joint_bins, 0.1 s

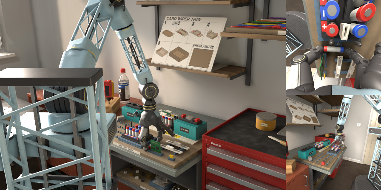R joints 3 48 -20 123 50 17 -32, 537 -194 902, -2 -3 -100, 83 -56 0, 63, tips 0 -43 176, 30 124 157, 0 43 178, -30 124 157. Torso joints 666. Base. Camera -934 -416 1633, 94 16 -31, 16 -99 -4

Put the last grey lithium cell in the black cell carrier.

127 127 127 128 127 129 129 75 128 133 126 128 126 130 128 120 126 128 125 130 128 128 128 128
